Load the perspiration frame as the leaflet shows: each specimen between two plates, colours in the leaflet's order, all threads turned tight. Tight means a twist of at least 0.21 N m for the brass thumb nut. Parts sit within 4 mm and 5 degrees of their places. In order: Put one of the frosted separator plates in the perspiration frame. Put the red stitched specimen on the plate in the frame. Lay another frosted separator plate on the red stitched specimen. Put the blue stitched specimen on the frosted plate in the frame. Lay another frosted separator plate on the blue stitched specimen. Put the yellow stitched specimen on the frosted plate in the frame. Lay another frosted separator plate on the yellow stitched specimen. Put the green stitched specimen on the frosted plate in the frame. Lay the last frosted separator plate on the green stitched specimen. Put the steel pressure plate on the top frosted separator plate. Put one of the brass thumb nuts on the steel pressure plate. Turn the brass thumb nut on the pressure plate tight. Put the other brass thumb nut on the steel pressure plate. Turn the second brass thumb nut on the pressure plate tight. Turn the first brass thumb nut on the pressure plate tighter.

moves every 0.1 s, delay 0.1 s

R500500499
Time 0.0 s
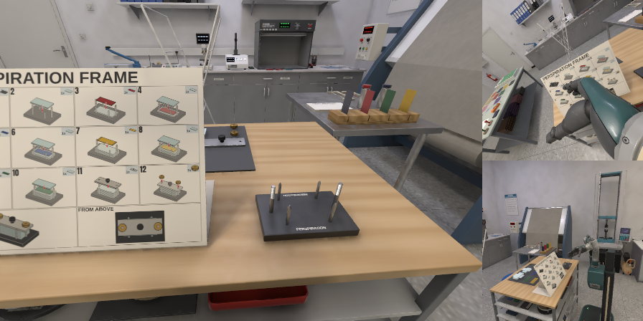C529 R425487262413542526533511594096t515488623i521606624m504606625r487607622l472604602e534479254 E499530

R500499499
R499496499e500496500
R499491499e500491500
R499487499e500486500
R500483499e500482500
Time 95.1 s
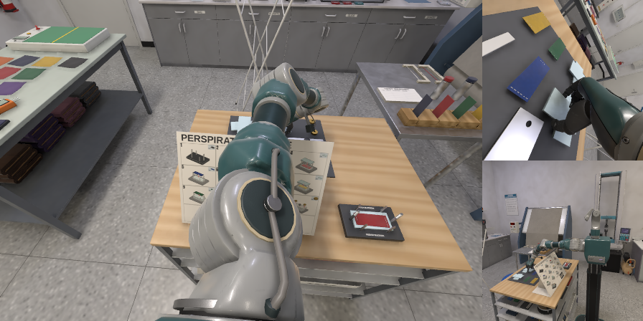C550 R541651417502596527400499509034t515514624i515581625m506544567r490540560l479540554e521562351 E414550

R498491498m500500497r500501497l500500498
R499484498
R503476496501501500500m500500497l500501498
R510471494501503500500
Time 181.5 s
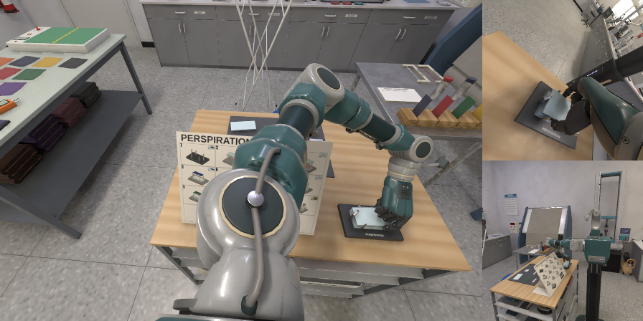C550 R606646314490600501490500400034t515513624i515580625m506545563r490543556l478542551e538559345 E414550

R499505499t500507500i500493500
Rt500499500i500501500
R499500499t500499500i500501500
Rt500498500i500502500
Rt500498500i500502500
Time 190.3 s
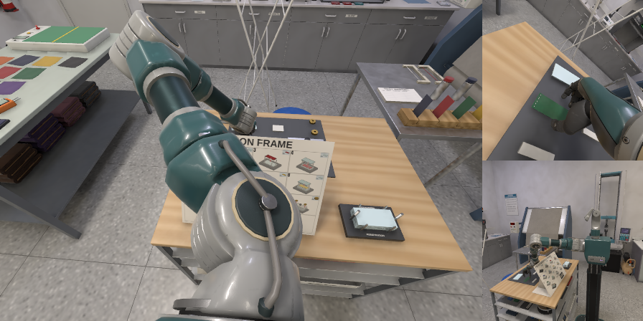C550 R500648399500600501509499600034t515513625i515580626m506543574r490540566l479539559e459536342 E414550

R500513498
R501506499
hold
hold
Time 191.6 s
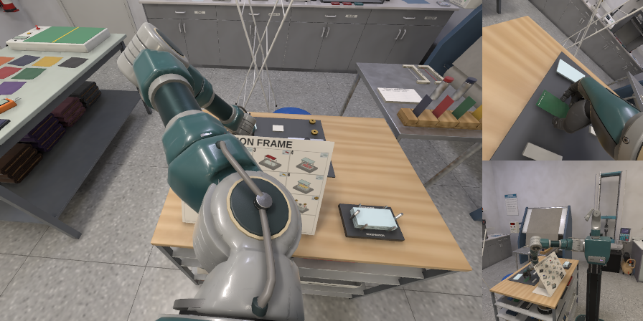C550 R499653399500600501509500600023t515519624i516571625m506543570r491540562l479539557e460541344 E414550

Ri500494499m500500497r500500497l500500498
Rt500511498i500494499m500500497r500500497l500501498
Rm500500497l500501498
Rm500500497r499501498l500501498
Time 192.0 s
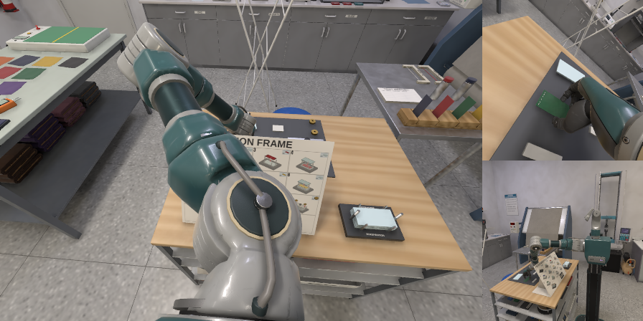C550 R499653399500600500509500600023t515519625i515570625m506543567r491540559l479540554e460541344 E414550

R500499500
R500493500
R501484500t501510499i501493499m500501499r500501499l500501498
R505474499501499500500
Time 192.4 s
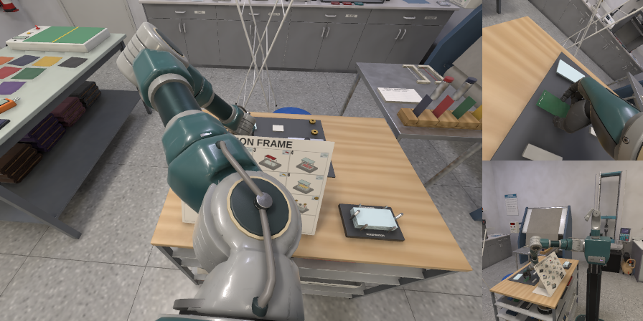C550 R499652400500600501509499600022t515521624i515571625m506543564r490541558l478541552e460540343 E414550

R511470502502497499500
R526477508505493496500i501491498m500501499r500501499
R541487515508488494500
R550494517509486493500
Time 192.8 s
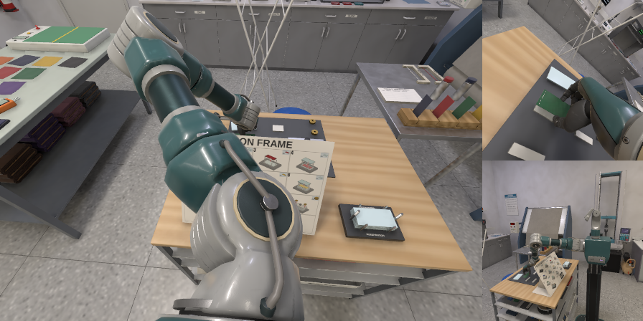C550 R507641403504600506502494600022t515521625i515572625m506545563r490542556l478542551e462538344 E414550

R552496517509486493500
R552496515508486492500
R552496513508486491500
R552496512508486491500
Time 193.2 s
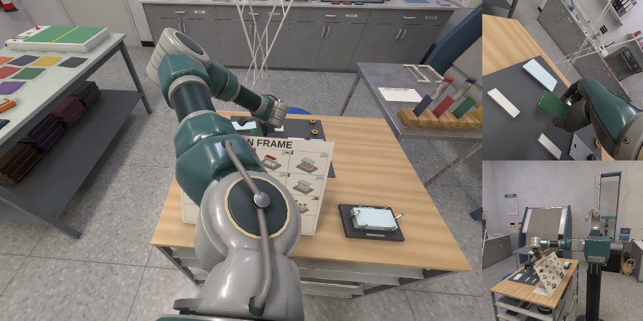C550 R528640410512597519480484597022t515521625i515571625m506545563r490542556l478542551e475547350 E414550

R553496510507487491500
R553495508506488491500
R553495505505488491500
R553494502504489491500
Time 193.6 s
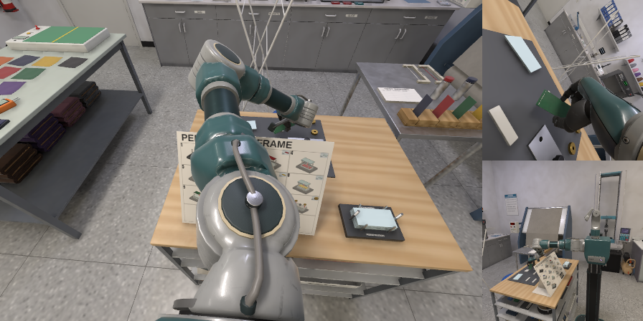C550 R550638415520593531460479589022t515521625i515571625m506545563r490542556l478542551e494552354 E414550

R554494498503490492500
R553492492503491493500
R551492487502492494500
R548491480500494495500
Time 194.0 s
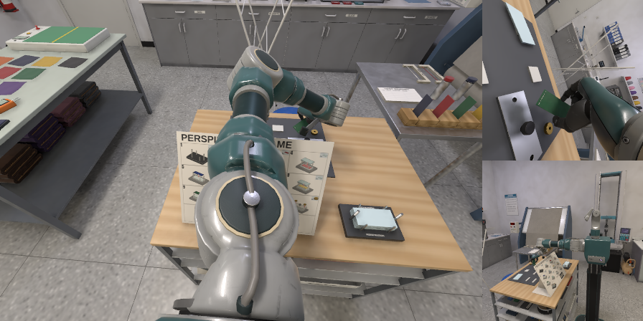C550 R573636414525589538445480581022t515521625i515571625m506545563r490542556l478542551e514555353 E414550

R546491474499496497500
R542490467498499499500
R537491462497501501500
R531491456496503503500
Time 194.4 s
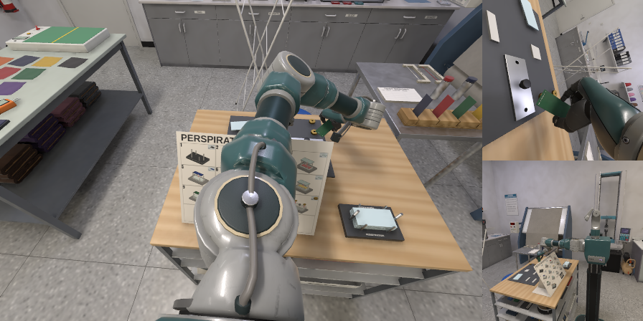C550 R592632403526589537441484579022t515521625i515571625m506545563r490542556l478542551e527556350 E414550

R525493453496505504500
R520494450496507505500
R516495448496509507500
R511496447495510508500
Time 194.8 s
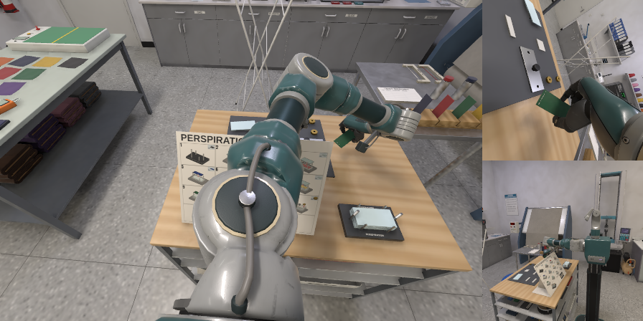C550 R601630386524592532447485583022t515521625i515571625m506545563r490542556l478542551e532555348 E414550

R508497446495511508500
R504499446495512508500
R502500446495513508500
R500500446495514508500
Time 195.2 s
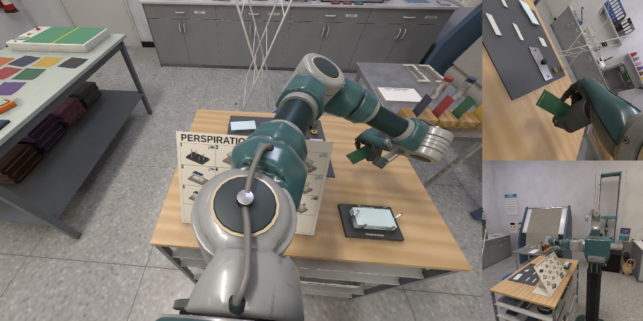C550 R605629360516596521465486593022t515521625i515571625m506545563r490542556l478542551e538554346 E414550

R499501445495514508500
R497502446494514508500e514496493
R496503446494515508500
R495503447494515507500
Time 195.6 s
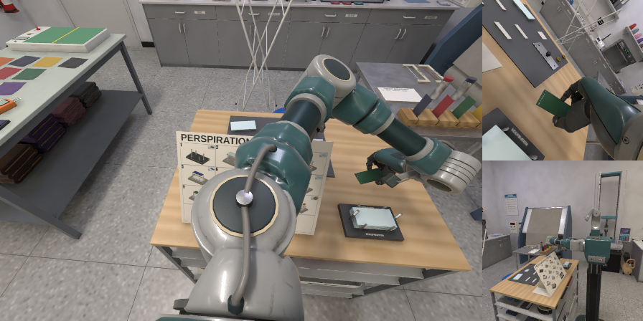C550 R604630338508599511487490599022t515521625i515571625m506545563r490542556l478542551e543553343 E414550

R494505450494514506500
R494505459495511505500
R495505471496508504500
R497504483497505502500
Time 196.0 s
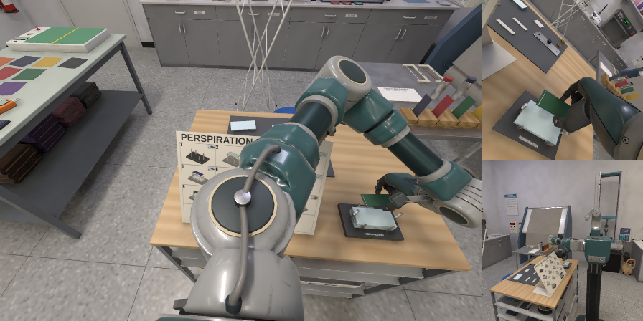C550 R602632319501600503505497600022t515521625i515571625m506545563r490542556l478542551e548554340 E414550

R498503492498503501500
R499501497
R499500498
hold
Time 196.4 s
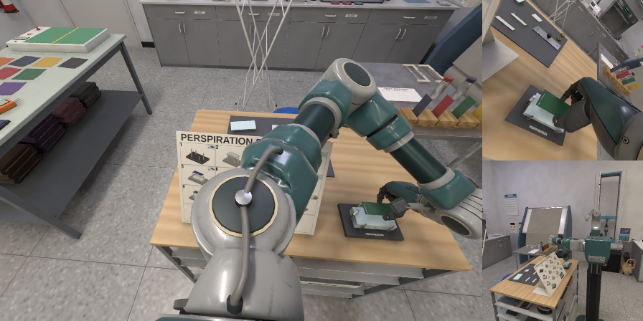C550 R602633316500600501509500600022t515521625i515571625m506545563r490542556l478542551e549554339 E414550

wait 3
R498499500
R497499500
hold
hold
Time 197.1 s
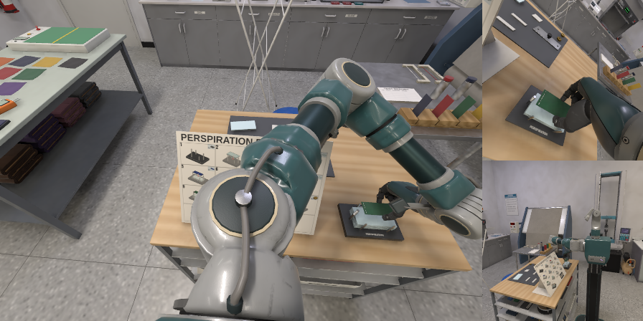C550 R601633316500600501509500600022t515521625i515571625m506545563r490542556l478542551e548554340 E414550

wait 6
R501508498501499500500
R503516497501499501500
R503519497
R501517498
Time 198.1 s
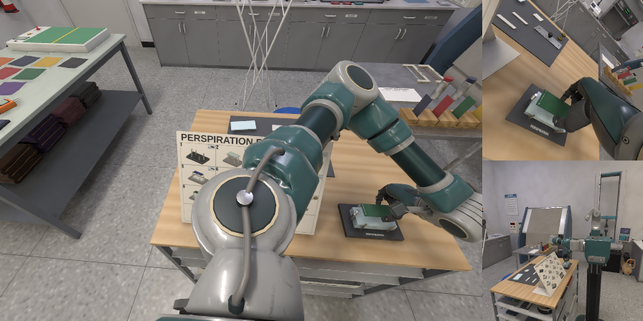C550 R602637315499600501508499600022t515521625i515571625m506545563r490542556l478542551e551555338 E414550

R499513499
R498510499t500507499i501494499r500501500
Rt500502500i500498500
Rt500499500i500501500r500499500
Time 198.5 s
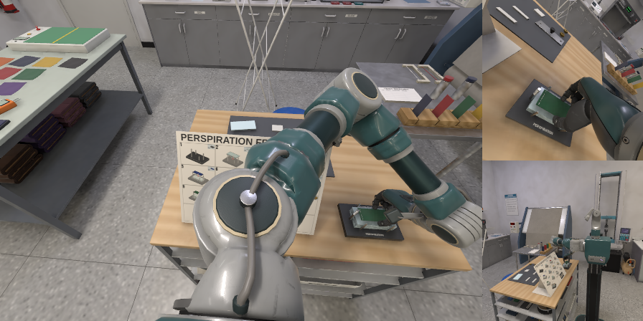C550 R602643315498600501508499600023t515521625i515572625m506545563r490542556l478542551e552558336 E414550

Rt500499500i500501500r500499500
Rt500498500i500502500
Rt500498500i500502500
Rt500495500i500505500m500499502r500500501l500499501
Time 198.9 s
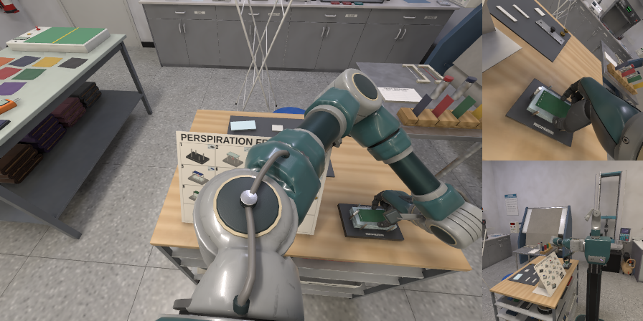C550 R602643315499600501508499600026t515519625i515574625m506545563r490542556l478542551e552558337 E414550

Ri500504500m500499505r500498503l500499503
Rt500497500m500498507r500499506l500499503
Rm500499507r500499504l501499506
Rt500500499m500500506r500500503l500500504
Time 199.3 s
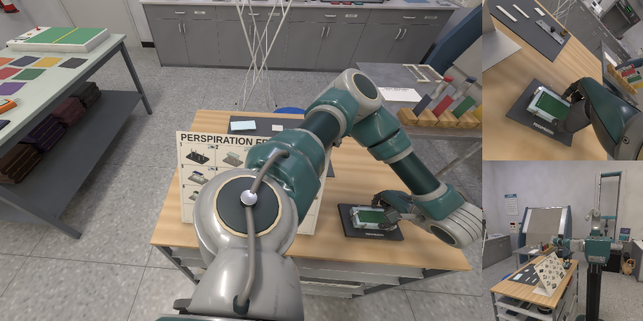C550 R602643315499600501508499600031t515515625i515578625m506544567r490540559l478541553e552558337 E414550

Rm500500504r500500502l500500502
Rr500500502l500500502
Rm500500501r500500502
Rr500500502
R499498500r500500502l500500501
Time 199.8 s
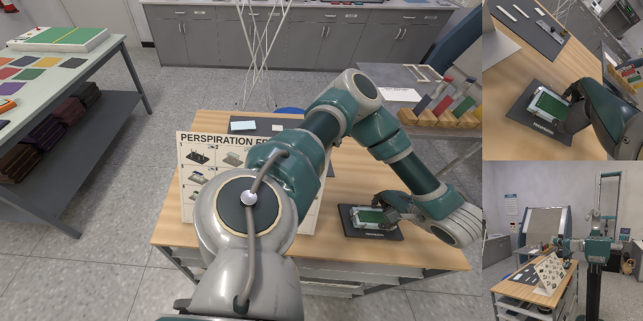C550 R602643315499600501508499600031t515515624i515578625m506543573r490540564l478540558e552558337 E414550

R499487500m500500501r500500502
R498475501t500498500i500503500
R495465507500498498500t500492500i500509500l501499501
R490462517500496497500t500490500i500511500
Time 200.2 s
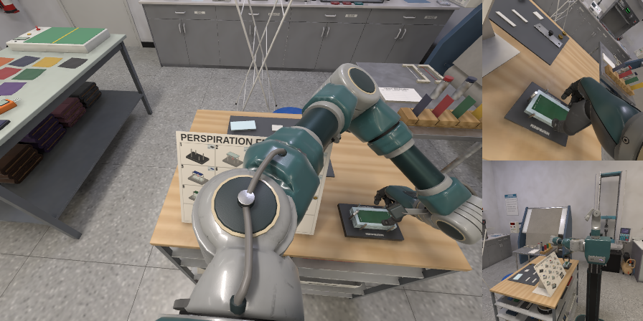C550 R602634317500600501507499600035t514513624i515581625m506543574r490540566l478540559e549554339 E414550

R484463529500494496500
R480467537500493495500
R478471542501493495500
R477473543501492495500
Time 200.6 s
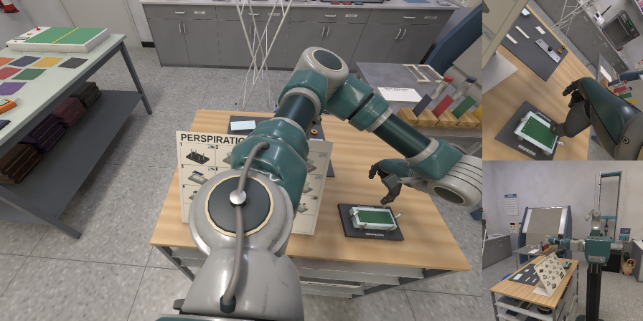C550 R595620331507600502498499600047t515505624i515589625m506543574r490540566l479539560e532551348 E414550

R477474544501493495500
R476476544502493495500
R475479545503494495500
R475481546504495496500
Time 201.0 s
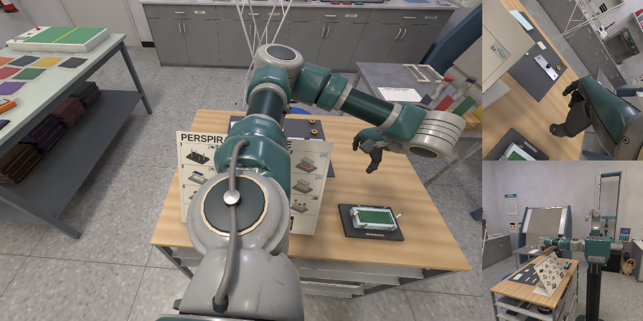C550 R586610350514599505488497599047t515504624i515589625m506543574r490540566l479539560e513552354 E414550

R475484547505496496500
R474488547506496496500
R473492547507497497500
R473495547508498498500
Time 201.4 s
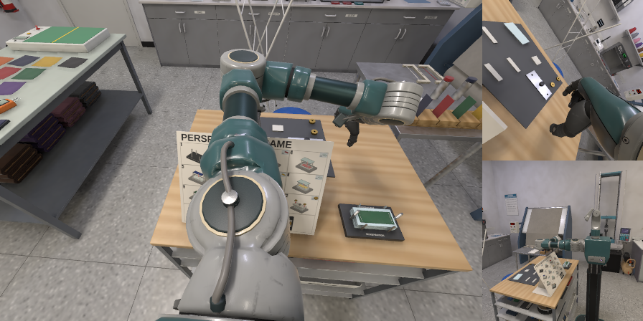C550 R577605368518598512483492598047t515504624i515589625m506543574r490540566l479539560e500554355 E414550

R472498546508499498500
R471502545509500499500
R470505545509501500500
R469508544509502501500e470505493
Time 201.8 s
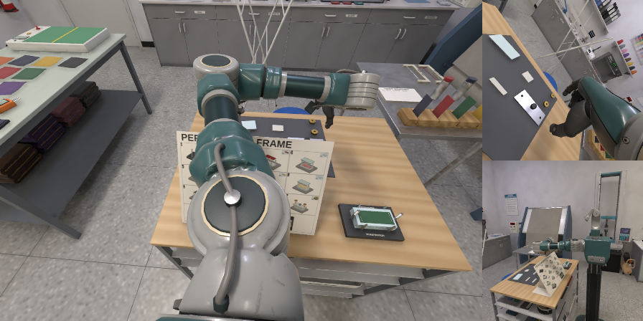C550 R566605388520595523482481596047t515504624i515589625m506543574r490540566l479539560e486556353 E414550

R468512542509502501500
R467515540508502502500
R465518538506502503500
R464519535504502503500
